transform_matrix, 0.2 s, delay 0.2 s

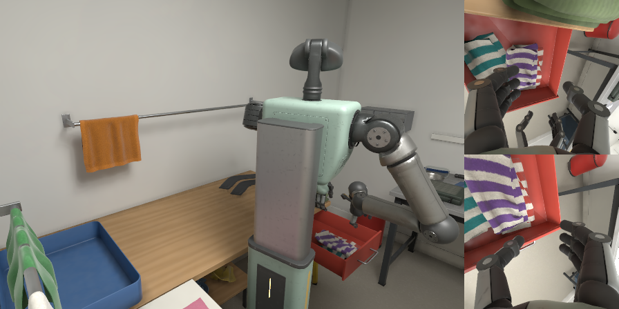R 416 -152 850, 53 -3 -85, 81 -29 51, 60, tips 0 -39 145, 23 38 147, 0 38 147, -23 38 147. L 416 22 894, 40 -11 -91, 89 -17 42, 73, tips 0 46 145, 23 -45 146, 0 -45 147, -23 -45 147. Base. Camera -907 -389 1550, 76 58 -30, 61 -79 1
right matrix: 0.264 0.807 0.529 0.416 0.956 -0.293 -0.029 -0.152 0.132 0.513 -0.848 0.850; gripper: 0.060; thumb: 0.000 -0.039 0.145; index: 0.023 0.038 0.147; middle: 0.000 0.038 0.147; ring: -0.023 0.038 0.147
left matrix: 0.203 0.892 0.403 0.416 0.979 -0.174 -0.108 0.022 -0.026 0.416 -0.909 0.894; gripper: 0.073; thumb: 0.000 0.046 0.145; index: 0.023 -0.045 0.146; middle: 0.000 -0.045 0.147; ring: -0.023 -0.045 0.147
base: 0.000 0.000 0.000

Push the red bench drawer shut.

right matrix: 0.243 0.718 0.652 0.427 0.942 -0.335 0.018 -0.167 0.231 0.610 -0.758 0.848; gripper: 0.048; thumb: 0.000 -0.030 0.144; index: 0.023 0.033 0.147; middle: 0.000 0.033 0.147; ring: -0.023 0.033 0.147
left matrix: 0.197 0.855 0.480 0.421 0.980 -0.164 -0.112 0.025 -0.017 0.492 -0.870 0.920; gripper: 0.076; thumb: 0.000 0.048 0.145; middle: 0.000 -0.046 0.147; ring: -0.023 -0.046 0.147
